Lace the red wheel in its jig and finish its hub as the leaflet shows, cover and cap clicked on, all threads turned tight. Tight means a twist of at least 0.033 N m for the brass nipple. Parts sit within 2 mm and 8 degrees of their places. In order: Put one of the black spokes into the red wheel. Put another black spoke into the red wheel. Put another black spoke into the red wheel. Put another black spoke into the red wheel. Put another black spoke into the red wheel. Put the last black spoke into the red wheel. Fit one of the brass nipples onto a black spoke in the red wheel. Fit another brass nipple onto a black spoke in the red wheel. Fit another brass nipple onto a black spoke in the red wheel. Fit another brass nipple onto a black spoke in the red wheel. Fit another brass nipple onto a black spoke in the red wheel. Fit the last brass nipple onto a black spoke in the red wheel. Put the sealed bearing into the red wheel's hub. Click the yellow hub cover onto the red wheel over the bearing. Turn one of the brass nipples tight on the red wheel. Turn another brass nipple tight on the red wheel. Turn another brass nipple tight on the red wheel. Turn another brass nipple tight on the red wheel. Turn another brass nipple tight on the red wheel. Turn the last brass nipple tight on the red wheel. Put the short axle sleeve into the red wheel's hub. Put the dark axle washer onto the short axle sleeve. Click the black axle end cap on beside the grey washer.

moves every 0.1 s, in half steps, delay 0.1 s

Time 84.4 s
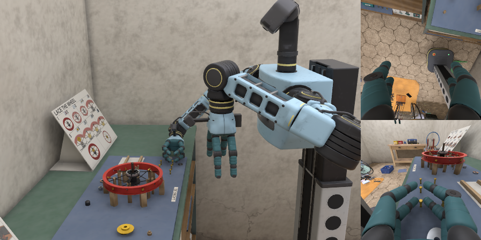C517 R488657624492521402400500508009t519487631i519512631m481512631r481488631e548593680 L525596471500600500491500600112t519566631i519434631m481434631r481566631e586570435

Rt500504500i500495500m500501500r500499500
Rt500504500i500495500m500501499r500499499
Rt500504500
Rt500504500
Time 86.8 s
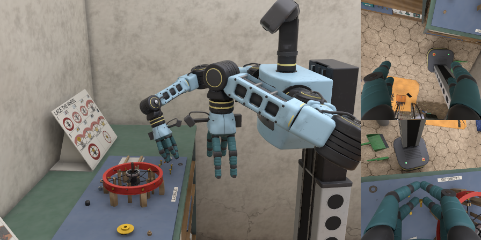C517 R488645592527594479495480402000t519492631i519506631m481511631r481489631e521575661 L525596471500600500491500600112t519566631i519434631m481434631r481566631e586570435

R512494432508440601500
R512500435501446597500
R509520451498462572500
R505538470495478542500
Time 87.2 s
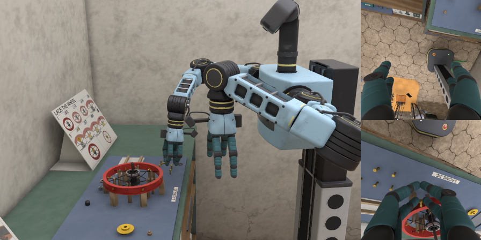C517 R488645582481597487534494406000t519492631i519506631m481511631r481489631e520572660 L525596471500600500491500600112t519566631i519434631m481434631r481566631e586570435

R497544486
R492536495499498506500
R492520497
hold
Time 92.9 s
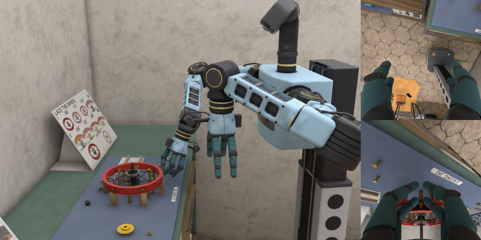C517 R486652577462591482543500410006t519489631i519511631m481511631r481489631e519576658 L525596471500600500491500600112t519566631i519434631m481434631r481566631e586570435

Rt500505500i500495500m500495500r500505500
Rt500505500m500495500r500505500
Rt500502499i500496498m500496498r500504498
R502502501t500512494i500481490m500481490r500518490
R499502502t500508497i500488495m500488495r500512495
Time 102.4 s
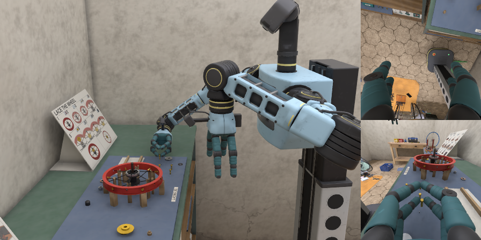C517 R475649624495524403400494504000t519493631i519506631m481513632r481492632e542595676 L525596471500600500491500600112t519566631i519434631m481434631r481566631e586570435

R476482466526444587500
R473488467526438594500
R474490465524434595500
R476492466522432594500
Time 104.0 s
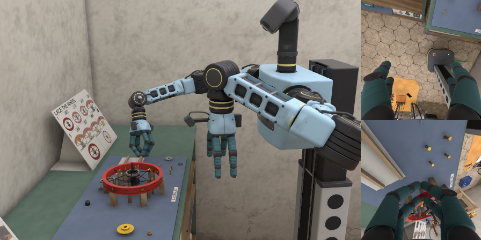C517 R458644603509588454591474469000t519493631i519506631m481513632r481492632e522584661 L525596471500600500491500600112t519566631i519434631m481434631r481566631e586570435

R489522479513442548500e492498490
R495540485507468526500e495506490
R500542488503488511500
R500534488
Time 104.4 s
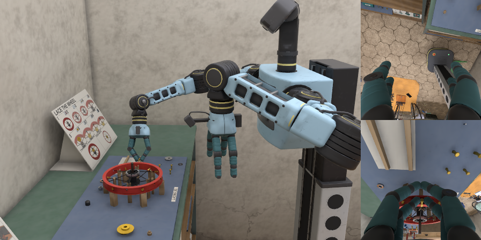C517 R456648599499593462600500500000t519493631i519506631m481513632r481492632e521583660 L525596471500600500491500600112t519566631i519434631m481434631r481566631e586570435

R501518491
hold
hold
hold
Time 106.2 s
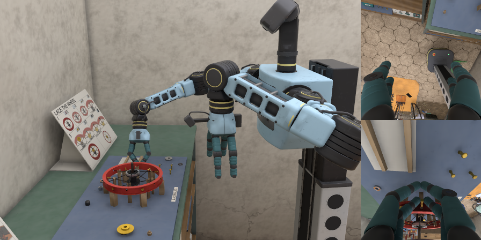C517 R456652598498593462600501499000t519493631i519506631m481513632r481492632e520585659 L525596471500600500491500600112t519566631i519434631m481434631r481566631e586570435

R506498494
R504498493
R503498495497502501500
R501498494
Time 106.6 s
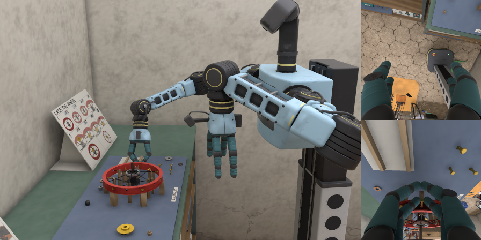C517 R456652597498592461600501495000t519493631i519506631m481513632r481492632e521585659 L525596471500600500491500600112t519566631i519434631m481434631r481566631e586570435

hold
R502498497500500500500
hold
hold
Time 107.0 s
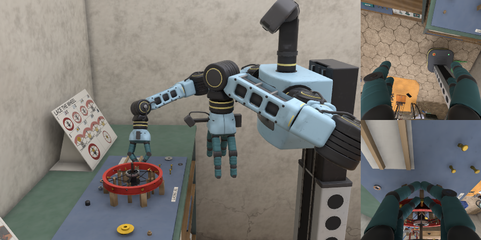C517 R456652596497592460600501495000t519493631i519506631m481513632r481492632e521585659 L525596471500600500491500600112t519566631i519434631m481434631r481566631e586570435

hold
R500498496500498500500
R501496491497498501500
R502496489
R502498489
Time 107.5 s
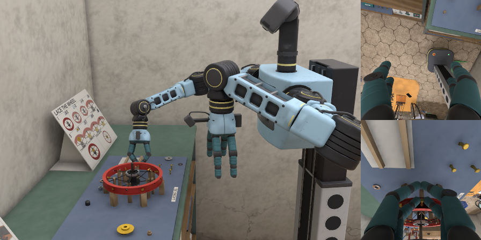C517 R456651595498592460600501496000t519493631i519506631m481513632r481492632e520585658 L525596471500600500491500600112t519566631i519434631m481434631r481566631e586570435

R501498491
R501498494
Rt500499499i500500499m500496498r500503498
Rt500495500i500505500m500499499r500498499
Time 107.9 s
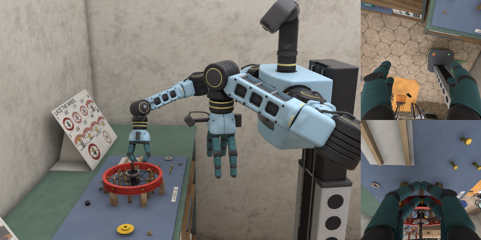C517 R456651594498591459600501496000t519493631i519506631m481513632r481492632e520585658 L525596471500600500491500600112t519566631i519434631m481434631r481566631e586570435

Rt500493500i500508500m500501499r500494499
Rr500494499
Rm500501499r500494499
Rr500495500
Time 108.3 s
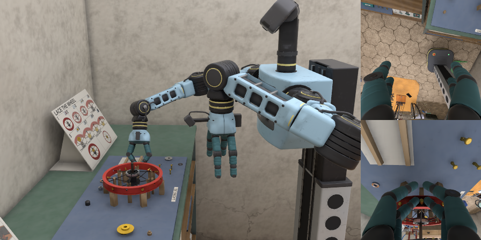C517 R456651594498591459600501496010t519487631i519512631m481514631r481488631e520585658 L525596471500600500491500600112t519566631i519434631m481434631r481566631e586570435

R504500505m500502500
R507502511
R508504517
R507504519m500500501r500500501
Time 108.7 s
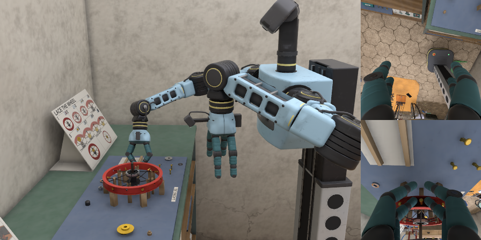C517 R456652594498591459600501496013t519486631i519514631m481515631r481484631e521586659 L525596471500600500491500600112t519566631i519434631m481434631r481566631e586570435

R503502514m500499500r500501500
R501502510m500499500r500502500
R501500506
hold
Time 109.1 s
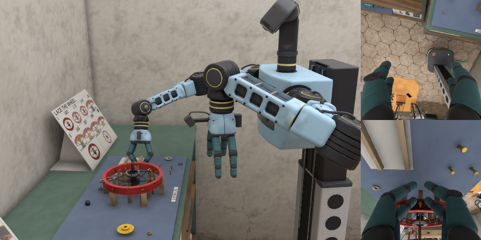C517 R457652596498591459600501496013t519486631i519514631m481515631r481484631e521586660 L525596471500600500491500600112t519566631i519434631m481434631r481566631e586570435

hold
Rt500504500i500495500m500495500r500505500
hold
Rt500504500m500495500r500505500
Rt500504500i500495500m500495500r500505500
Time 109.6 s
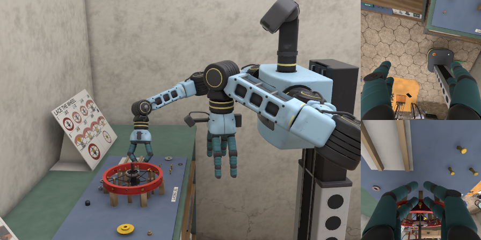C517 R457652597498591459600501496006t519489631i519511631m481511631r481489631e521586660 L525596471500600500491500600112t519566631i519434631m481434631r481566631e586570435

Rt500504500i500495500m500495500r500505500
Rt500504500i500495500m500495500r500505500
Ri500498500m500498500r500502500
R501500498t500508496i500488494m500488494r500512494
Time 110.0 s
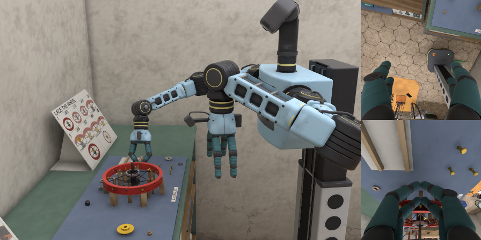C517 R457652597498591459600501496000t519493631i519507631m481507632r481493632e521586660 L525596471500600500491500600112t519566631i519434631m481434631r481566631e586570435

R502502497t500518490i500473483m500473483r500527483
R501500494t500520488i500469479m500469479r500531479
R501498491t500513493i500479487m500478487r500522487
R501496491t500506497i500489494m500488494r500512494
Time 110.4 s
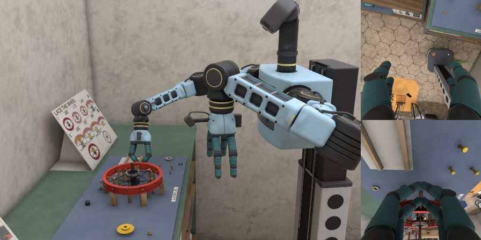C517 R456652596498591459600501496000t519495630i519505630m481505631r481495630e521586659 L525596471500600500491500600112t519566631i519434631m481434631r481566631e586570435

R501496491t500499500i500498499m500497499r500503499
R501498494m500497498r500502498
Rm500497498
hold
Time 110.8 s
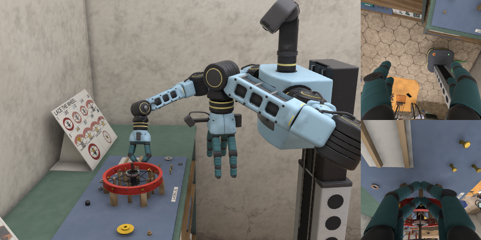C517 R456652595498591459600501496000t519492630i519506631m481506631r481493630e520586658 L525596471500600500491500600112t519566631i519434631m481434631r481566631e586570435

Rm500497498
R504498505
R503498511i500498498
R502500515t500499499i500501499m500500499r500500499
R504502517t500494500i500507500m500506500r500494500
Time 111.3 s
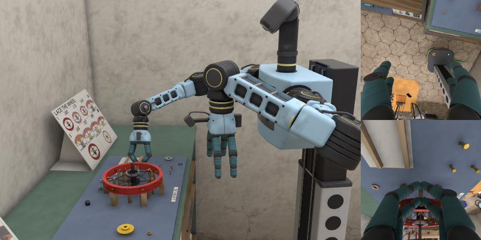C517 R456652595498591459600501496000t519492630i519506630m481506630r481493630e521586659 L525596471500600500491500600112t519566631i519434631m481434631r481566631e586570435

R503502514t500491501i500510501m500510501r500490501
hold
Rt500496501r500495501
Rt500499500i500502500m500502500
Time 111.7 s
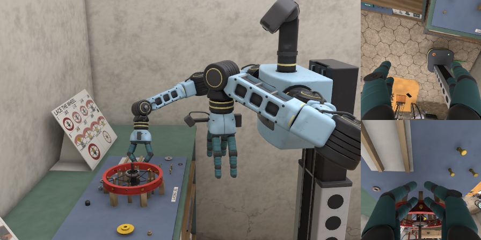C517 R457652597498591459600501496015t519484631i519515631m481515631r481485631e521586660 L525596471500600500491500600112t519566631i519434631m481434631r481566631e586570435

Rt500501500
Ri500499500m500499500
Rr500501500
hold
R503486502499502497500m500499500
R506464506499506494500
R511456512494524480500t500498500i500502500m500502500r500498500
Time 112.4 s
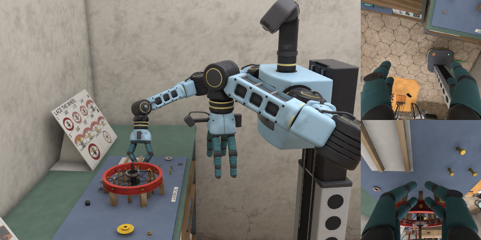C517 R457651597498591459600500495014t519485631i519515631m481515631r481485631e521586660 L525596471500600500491500600112t519566631i519434631m481434631r481566631e586570435

R522466518483548459500
R530480521476568440500
R536492522472580428500
R538496522474584420500
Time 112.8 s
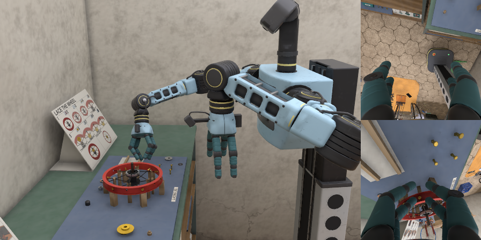C517 R461646600508585447588469463018t519483631i519517631m481517631r481483631e524585664 L525596471500600500491500600112t519566631i519434631m481434631r481566631e586570435

R537496523475584419500
R538498522477582415500
R540498523478580414500
R540498523479578412500
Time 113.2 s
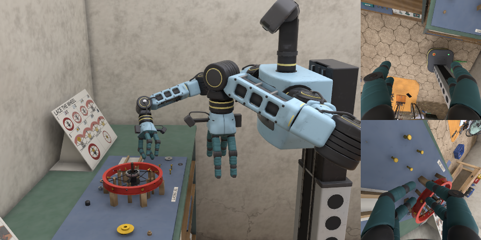C517 R467645603515572432543433440018t519483631i519517631m481517631r481483631e527587667 L525596471500600500491500600112t519566631i519434631m481434631r481566631e586570435

R540498523479576409500
R541498521481572406500e534504528
R541496521482570404500e536500529
R541496521480566403500e536496529
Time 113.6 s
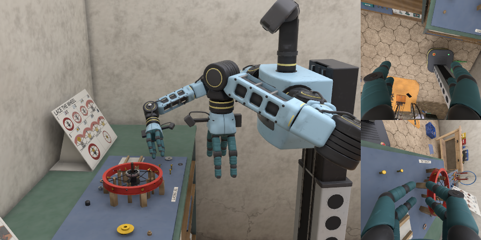C517 R474644607514552416465423447018t519483631i519517631m481517631r481483631e535589674 L525596471500600500491500600112t519566631i519434631m481434631r481566631e586570435

R541498521480566403500e542500531
R543498522480562400500
R544498520478560399500
R542498519476556403500
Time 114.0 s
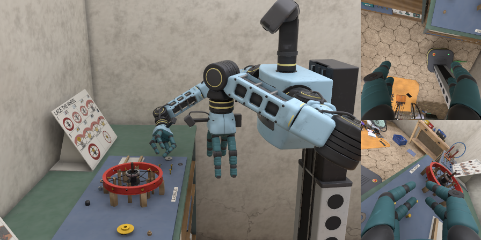C517 R481644610505535406413456479018t519483631i519517631m481517631r481483631e544588679 L525596471500600500491500600112t519566631i519434631m481434631r481566631e586570435

R541502518474550409500
R531512515476538429500
R521528508484522457500
R508540503
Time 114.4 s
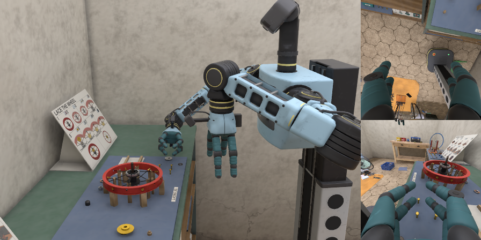C517 R486644612494522403400496505018t519483631i519517631m481517631r481483631e549588682 L525596471500600500491500600112t519566631i519434631m481434631r481566631e586570435

R504544500
R503536499
R503520499500500500500
hold
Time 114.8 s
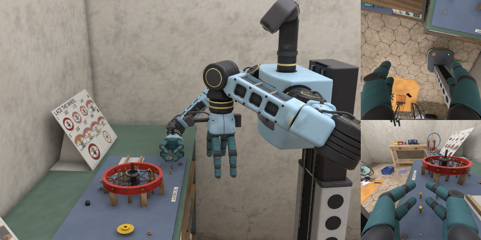C517 R487651613493521402400500507018t519483631i519517631m481517631r481483631e548591681 L525596471500600500491500600112t519566631i519434631m481434631r481566631e586570435

hold
hold
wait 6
R503508502
R503516502
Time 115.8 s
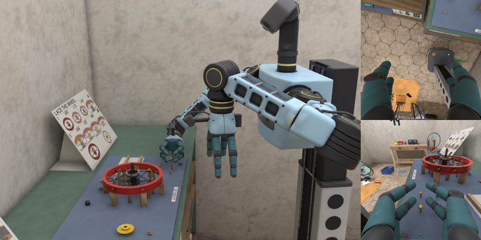C517 R487652612493521402400500507018t519483631i519517631m481517631r481483631e548592681 L525596471500600500491500600112t519566631i519434631m481434631r481566631e586570435

R503522502
R502520501
R503516499
R503512499
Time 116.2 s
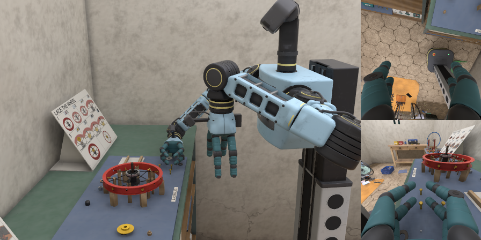C517 R487655613493521402400500507018t519483631i519517631m481517631r481483631e546593679 L525596471500600500491500600112t519566631i519434631m481434631r481566631e586570435

R503508499
hold
hold
Rt500505500i500495500m500495500r500505500
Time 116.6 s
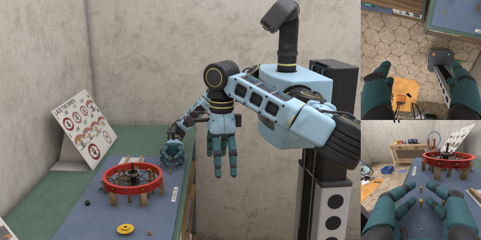C517 R487657613493521402400500507018t519483631i519517631m481517631r481483631e546594679 L525596471500600500491500600112t519566631i519434631m481434631r481566631e586570435

hold
Rt500505500i500495500m500495500r500505500
Rt500505500i500495500m500495500r500505500
Rt500505500i500495500m500495500r500505500
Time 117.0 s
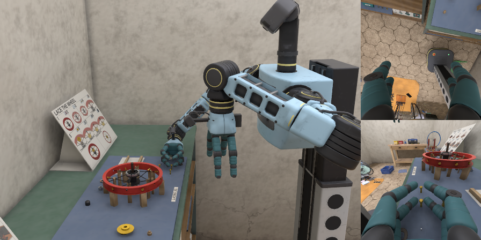C517 R487657613493521402400500507009t519487631i519513631m481513631r481487631e546594679 L525596471500600500491500600112t519566631i519434631m481434631r481566631e586570435

Rt500505500i500495500m500495500r500505500
Rt500505500i500495500m500500499r500500499
Rt500501499i500498499m500496498r500504498
Rt500500499
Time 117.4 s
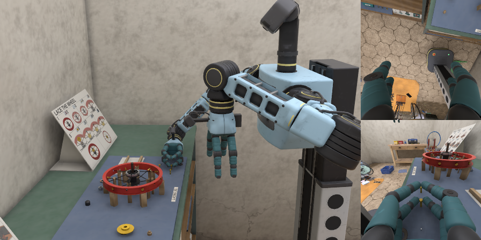C517 R487657613493521402400500507000t519493631i519508632m481512632r481489632e546594679 L525596471500600500491500600112t519566631i519434631m481434631r481566631e586570435

hold
Ri500499499
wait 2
R502486501
R502470501
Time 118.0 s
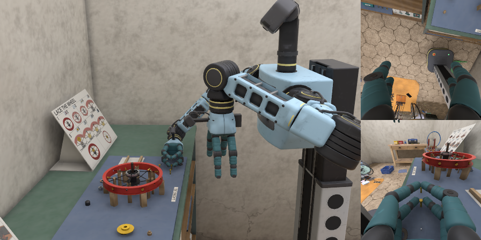C517 R487656613493521402400500507000t519493630i519507630m481511631r481489631e546594679 L525596471500600500491500600112t519566631i519434631m481434631r481566631e586570435

R502446501
R501428498502498504500
R501408491510486518500
R502402482517472537500
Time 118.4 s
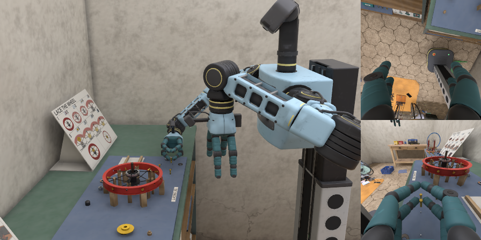C517 R487648613494522403400499506000t519493630i519507630m481511631r481489631e549590682 L525596471500600500491500600112t519566631i519434631m481434631r481566631e586570435

R498422473521456560500
R498452466517444579500
R498478461509434588500
R496492460502428591500e443512467
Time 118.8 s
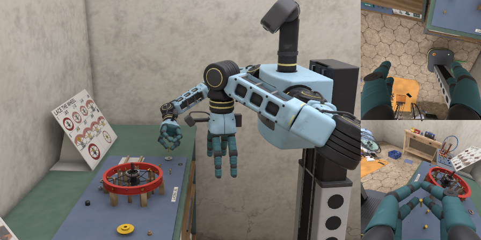C517 R487636608508533406409464479000t519493630i519507630m481511631r481489631e549585683 L525596471500600500491500600112t519566631i519434631m481434631r481566631e586570435

R498498458496426589500e437512461
R499498457492424589500
R500498458487422589500
R500496458484422587500
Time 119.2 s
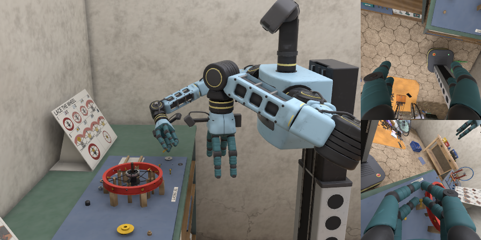C517 R487636600531543415465422448000t519493630i519507630m481511631r481489631e537588675 L525596471500600500491500600112t519566631i519434631m481434631r481566631e586570435

R498496458481420584500
R499498457478420581500
R499498457475418579500
R501496456474416576500
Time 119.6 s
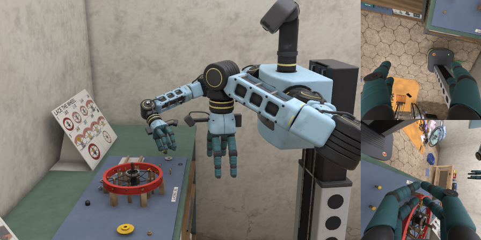C517 R486636594544551426523414454000t519493630i519507630m481511631r481489631e530589669 L525596471500600500491500600112t519566631i519434631m481434631r481566631e586570435

R500496458472414575500
R500496458470412571500
R501496456468410567500
R501496456467408564500
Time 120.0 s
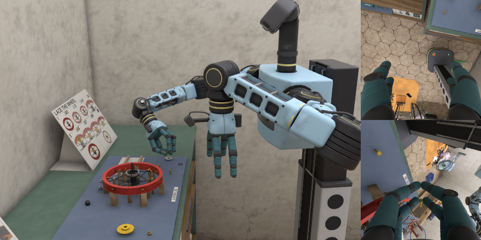C517 R486635587554562443572431494000t519493630i519507630m481511631r481489631e522590660 L525596471500600500491500600112t519566631i519434631m481434631r481566631e586570435

R501498456466406562500e464488440
R501498456466404559500
R503496457465402556500
R503496457467402553500
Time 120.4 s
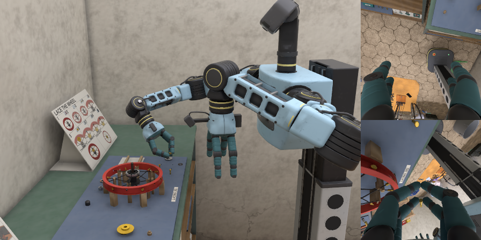C517 R486635579557574464577469556000t519493630i519507630m481511631r481489631e515588647 L525596471500600500491500600112t519566631i519434631m481434631r481566631e586570435

R502496459468400548500
R502498459470398545500
R503498457469394542500
R503498457470394540500
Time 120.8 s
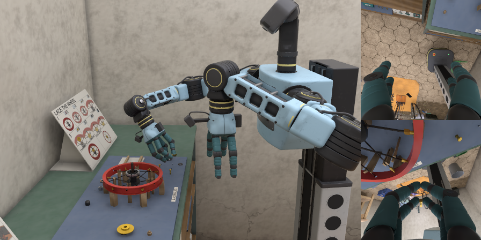C517 R486635572551584482533500594000t519493630i519507630m481511631r481489631e511587637 L525596471500600500491500600112t519566631i519434631m481434631r481566631e586570435

R503498457472392537500
R503496457474390534500
R506498457479388530500
R506498457482388529500
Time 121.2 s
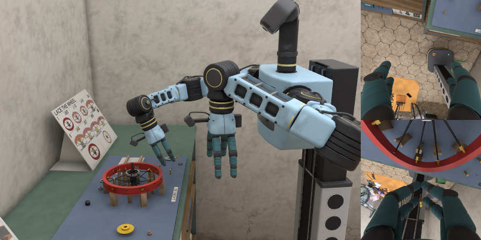C517 R486635565541591497476514596000t519493630i519507630m481511631r481489631e509585630 L525596471500600500491500600112t519566631i519434631m481434631r481566631e586570435

R505498458486388527500
R505498458488386523500
R503498457492386521500
R503498457496384518500
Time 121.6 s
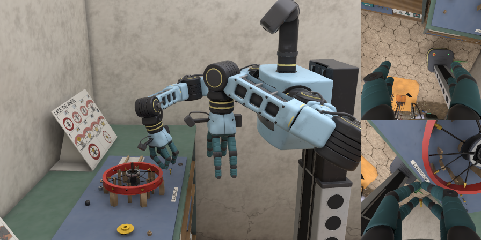C517 R486635558523597511419513557000t519493630i519507630m481511631r481489631e508582621 L525596471500600500491500600112t519566631i519434631m481434631r481566631e586570435

R505498458500384519500
R506498457504384517500
R506498457509384515500
R506498457515386514500
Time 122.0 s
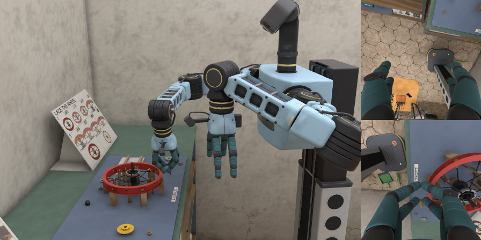C517 R486635550502598521400503492000t519493630i519507630m481511631r481489631e508579613 L525596471500600500491500600112t519566631i519434631m481434631r481566631e586570435

R505502458518388516500
R505510461520394517500
R506538468517412515500
R504562479511434512500
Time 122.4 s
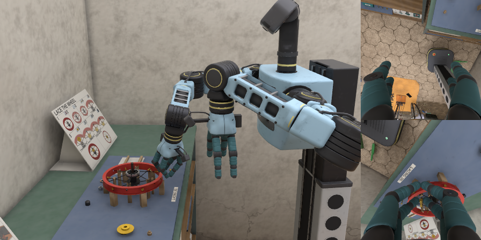C517 R485636543477594525426499433000t519493630i519507630m481511631r481489631e510575605 L525596471500600500491500600112t519566631i519434631m481434631r481566631e586570435

R502576489505462508500
R499570497502482504500
R497554505
R492534509
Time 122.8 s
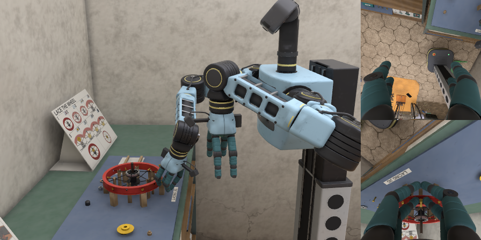C517 R485650540468592522443500418000t519493630i519507630m481511631r481489631e511580602 L525596471500600500491500600112t519566631i519434631m481434631r481566631e586570435

R495518508
hold
R500500504
hold
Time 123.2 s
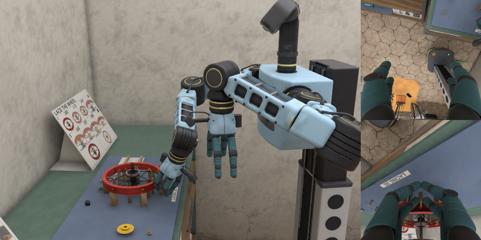C517 R484652541468592522443500418000t519493630i519507630m481511631r481489631e511581603 L525596471500600500491500600112t519566631i519434631m481434631r481566631e586570435

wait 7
R500500504
R499500506501500503500
R497498508
R499498506
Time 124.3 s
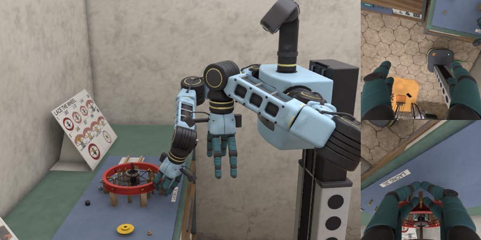C517 R483652542467592522443500418000t519493630i519507630m481511631r481489631e510581603 L525596471500600500491500600112t519566631i519434631m481434631r481566631e586570435

R497498505
R497498505
R497498505
hold
